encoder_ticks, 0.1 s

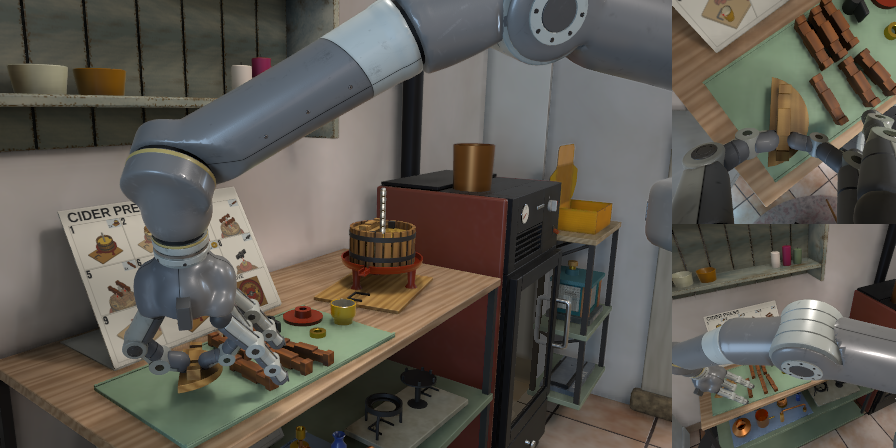R joints -64 72 -19 50 -23 71 163, 552 548 61, 28 -22 -94, -56 -83 2, 9, tips 0 -18 158, 30 107 171, 0 14 160, -30 104 172. Torso joints 705. Camera -27 891 381, 68 -70 -20, -72 -70 0
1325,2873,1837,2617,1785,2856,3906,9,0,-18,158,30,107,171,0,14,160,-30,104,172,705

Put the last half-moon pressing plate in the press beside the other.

1324,2868,1836,2617,1783,2864,3903,0,0,-11,154,30,107,170,0,2,154,-30,105,171,705
